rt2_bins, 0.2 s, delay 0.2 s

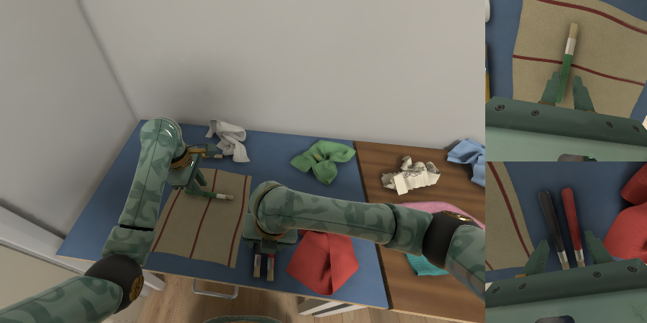R 317 -57 809, 0 0 -100, -11 -99 0, 62. L 471 121 827, -5 -27 -96, -99 16 1, 24. Base. Head 0 52. Camera 138 0 1376, 62 0 -79, 0 -100 0

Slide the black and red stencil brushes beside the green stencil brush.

0 128 128 125 128 128 128 112 128 128 128 128 128 128 199 128 128 128 128 128
